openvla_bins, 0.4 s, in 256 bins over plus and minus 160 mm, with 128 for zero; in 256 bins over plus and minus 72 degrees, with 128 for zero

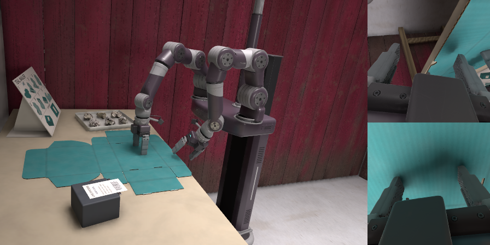R -205 118 1326, -12 95 30, -48 -32 82, 94. L -2 144 1323, -63 64 44, -75 -35 -56, 94. Base. Camera 551, 11 -95 -30

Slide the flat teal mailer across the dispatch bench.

143 126 138 130 120 125 255 128 128 128 128 128 128 255 128 128 128
